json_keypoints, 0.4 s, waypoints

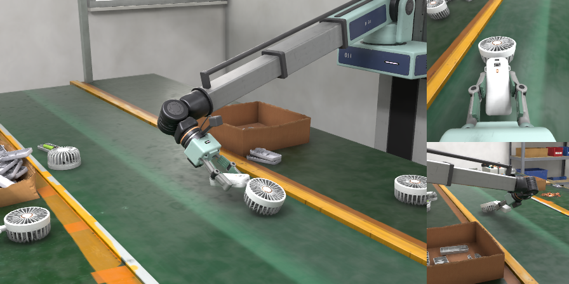R 943 364 55, -29 76 -57, 93 36 1, 41. Camera 1655 1448 558, -50 -82 -30, -85 52 -1
{"arm": {"points": [978.0, 272.3, 124.5, 914.6, 353.1, 55.3, 971.4, 375.0, 55.7]}}

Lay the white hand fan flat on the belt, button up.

{"arm": {"points": [975.7, 277.8, 122.7, 923.3, 342.8, 32.8, 970.9, 361.6, 33.3]}}
